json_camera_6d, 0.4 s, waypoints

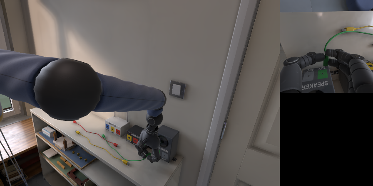R 36 342 851, -11 87 47, -72 -40 57, 3, tips 0 -15 159, 15 6 159, -15 14 160. Camera 652, 6 -94 -34
{"arm": {"position": [0.036, 0.342, 0.851], "rotation": [-0.687, 0.275, -0.672, -0.717, -0.403, 0.568], "gripper": 0.003, "thumb": [0.000, -0.015, 0.159], "index": [0.015, 0.006, 0.159], "middle": [-0.015, 0.014, 0.160]}}

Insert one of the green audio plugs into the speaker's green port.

{"arm": {"position": [0.060, 0.350, 0.866], "rotation": [-0.568, 0.314, -0.761, -0.808, -0.391, 0.441], "gripper": 0.000, "thumb": [0.000, 0.008, 0.141], "index": [0.015, -0.012, 0.148], "middle": [-0.015, -0.006, 0.149]}}
